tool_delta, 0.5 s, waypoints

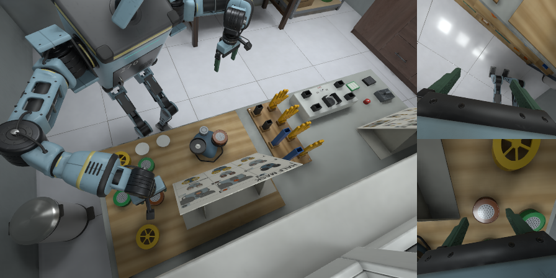R -153 768 120, 0 100 0, -86 0 -52, 83. L 132 647 720, -1 100 0, -70 -1 -72, 110. Base. Camera 839, 7 90 43, 100 -8 0

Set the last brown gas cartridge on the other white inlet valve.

R500498533 L500500500 B500500500
